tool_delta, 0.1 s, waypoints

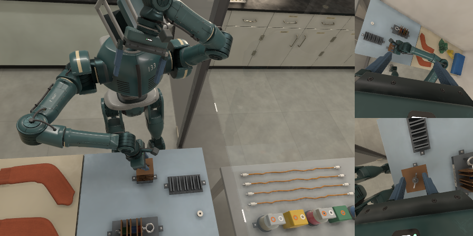R -20 958 395, 33 94 5, 12 1 -99, 44. L -54 499 470, -20 83 -52, -93 -33 -18, 110. Base. Camera 1153, 10 83 55, 99 -12 0

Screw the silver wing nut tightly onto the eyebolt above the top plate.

R498481495500482500500 L500499499499501500500 B500500500
